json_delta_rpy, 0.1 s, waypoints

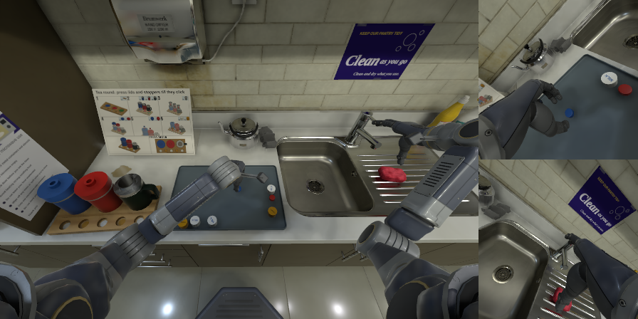R 540 -484 223, 21 0 -98, 98 1 21, 96, tips -12 -11 117, 26 138 102, 4 140 113, -16 134 108, -36 121 88. L 505 3 67, 0 0 -100, -99 17 0, 46, tips 15 -16 125, 23 -78 125, 6 -77 126, -10 -40 66, -21 -39 60. Base. Head 0 49. Camera 112 -1 650, 66 0 -75, 0 -100 0

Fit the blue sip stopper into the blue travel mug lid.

{"right": {"position": {"x": 0.2, "y": 0.2, "z": 0.2}, "rotation": {"roll": -0.1, "pitch": 0.3, "yaw": 0.2}, "grip": 0.99, "index": {"index_x": -0.2, "index_y": 0.8, "index_z": -0.5}, "middle": {"middle_x": -1.7, "middle_y": -0.2, "middle_z": 0.2}, "ring": {"ring_x": 0.3, "ring_y": -0.7, "ring_z": -0.2}, "little": {"little_x": 0.1, "little_y": 0.0, "little_z": 0.1}}, "left": {"position": {"x": 0.0, "y": 0.0, "z": -20.0}, "rotation": {"roll": 0.0, "pitch": 0.2, "yaw": 0.1}, "grip": 0.34, "thumb": {"thumb_x": 1.0, "thumb_y": -14.0, "thumb_z": -2.0}, "index": {"index_x": 0.0, "index_y": 6.0, "index_z": -1.0}, "middle": {"middle_x": 0.0, "middle_y": 7.0, "middle_z": -2.0}, "ring": {"ring_x": 0.0, "ring_y": -1.0, "ring_z": -2.0}, "little": {"little_x": 0.0, "little_y": -1.0, "little_z": -2.0}}, "base": {"forward": 0.0, "left": 0.2, "turn_left": 0.0}, "head": {"pan": 0.0, "tilt": -0.3}}
